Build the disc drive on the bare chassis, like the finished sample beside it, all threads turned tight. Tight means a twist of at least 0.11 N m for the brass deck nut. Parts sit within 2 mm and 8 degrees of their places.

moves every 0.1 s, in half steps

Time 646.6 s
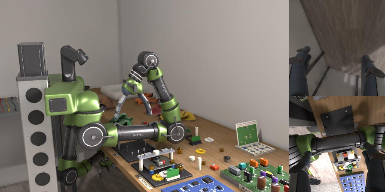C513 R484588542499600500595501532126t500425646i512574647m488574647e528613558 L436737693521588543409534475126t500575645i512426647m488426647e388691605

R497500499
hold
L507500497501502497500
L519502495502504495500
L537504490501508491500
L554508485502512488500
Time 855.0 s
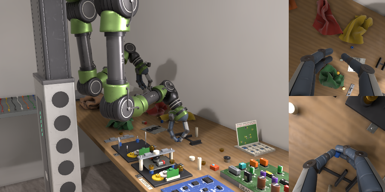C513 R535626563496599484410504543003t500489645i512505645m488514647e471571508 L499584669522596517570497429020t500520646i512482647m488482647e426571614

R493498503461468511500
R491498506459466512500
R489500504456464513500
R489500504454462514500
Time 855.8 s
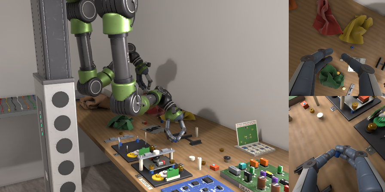C513 R532626564501576435400500499003t500489645i512505645m488514647e478571521 L499584670522596517570497429020t500520646i512482647m488482647e426571614

R487504505452458515500t500504499m500492497
R485506506452460515500
R484506504454462514500
R486506503456464513500
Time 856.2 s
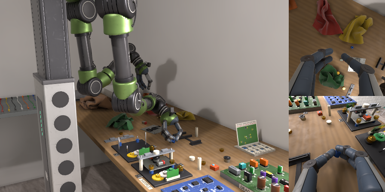C513 R530626564512556418403489478004t500488646i512505645m488513647e479570527 L499584670522596517570497429020t500520646i512482647m488482647e426571614

R488506503458466512500
R488508503461468511500
R487508501466472511500
R489510500471476509500
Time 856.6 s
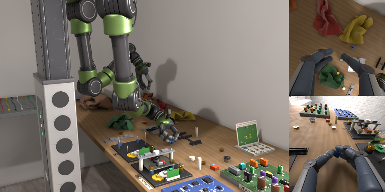C513 R528627565525538411409476465004t500488646i512505645m488513647e479569530 L499584670522596517570497429020t500520646i512482647m488482647e426571614

R491510499477480507500
R495514498485486506500
R497516497
R499516498
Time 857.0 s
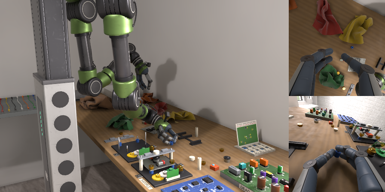C513 R528629565531531410413471460004t500488646i512505645m488513647e478569532 L499584670522596517570497429020t500520646i512482647m488482647e426571614

R499514498
R499510498
R499506498
hold
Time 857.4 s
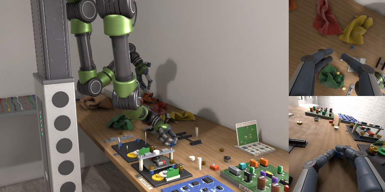C513 R528631565531531410413470460004t500488646i512505645m488513647e478569533 L499584670522596517570497429020t500520646i512482647m488482647e426571614

hold
hold
Rt500502499m500496498
Rt500499500m500499500
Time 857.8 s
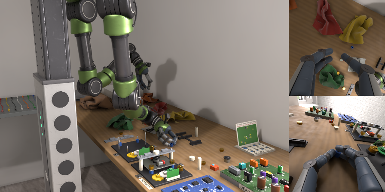C513 R528631565531531410413470460004t500488646i512505645m488514647e478569533 L499584670522596517570497429020t500520646i512482647m488482647e426571614

Rt500498500i500502500m500501500
Rt500497500i500503500m500503500
Rt500497500i500505500m500504500
Rt500493500i500511501m500508500
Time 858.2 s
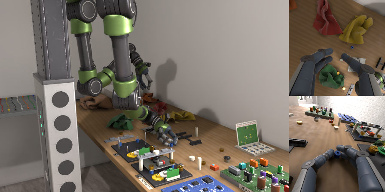C513 R528631565531531410413470460011t500484646i512508644m488517647e478569533 L499584670522596517570497429020t500520646i512482647m488482647e426571614

Rt500493500i500512502m500505500
Ri500510502
Ri500506501
hold
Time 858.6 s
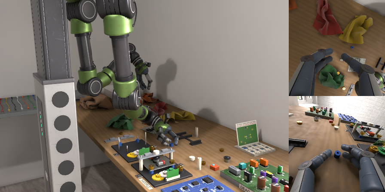C513 R528631565531531410413470460025t500478646i512520646m488521647e478569533 L499584670522596517570497429020t500520646i512482647m488482647e426571614

R498498501
R496494506i500501500
R494482511
R492468518
R492456518
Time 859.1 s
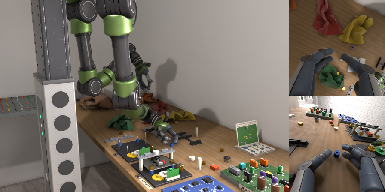C513 R527629567531531410413471460025t500478646i512521646m488521647e478569534 L499584670522596517570497429020t500520646i512482647m488482647e426571614

R494450513503504501500
R499446503510514503500
R503444497524530506500
R505446491538544509500
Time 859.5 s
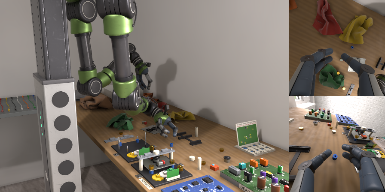C513 R526621569524537410411471465025t500478646i512521646m488521647e478569532 L499584670522596517570497429020t500520646i512482647m488482647e426571614

R506454489549558509500
R507464486556564506500
R507474484561568502500
R507482484561570495500
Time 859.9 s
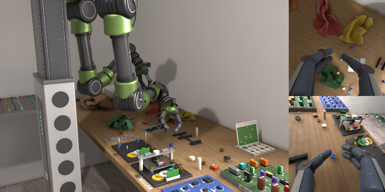C513 R527615567493563423404475488025t500478646i512521646m488521647e481570529 L499584670522596517570497429020t500520646i512482647m488482647e426571614

R506488483560570489500
R504492483558570484500
R502494482558570477500
R502498482555570472500
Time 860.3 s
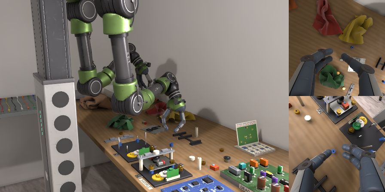C513 R527614565474586456404481520025t500478646i512521646m488521647e479571520 L499584670522596517570497429020t500520646i512482647m488482647e426571614

R500502483552570469500
R500510483548570464500
R498518484546570458500
R497526486537560462500
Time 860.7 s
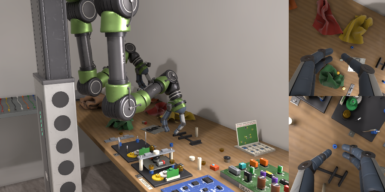C513 R528616564482598493416488552025t500478646i512521646m488521647e471571508 L499584669522596517570497429020t500520646i512482647m488482647e426571614

R496530491524540473500
R499528496
R499520498
hold
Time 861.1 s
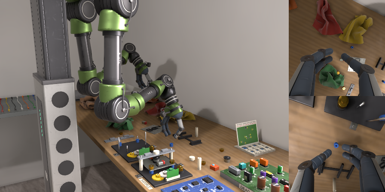C513 R528621563493600506425491565025t500478646i512521646m488521647e467571502 L499584669522596517570497429020t500520646i512482647m488482647e426571614

R499504498
hold
hold
R497516499
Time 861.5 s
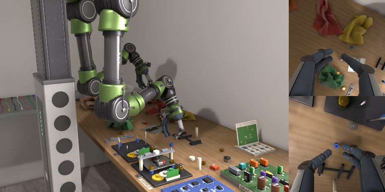C513 R528621563493600506425491565025t500478646i512521646m488521647e467571502 L499584669522596517570497429020t500520646i512482647m488482647e426571614

R497534499
R497544499
R499544498
R499536498
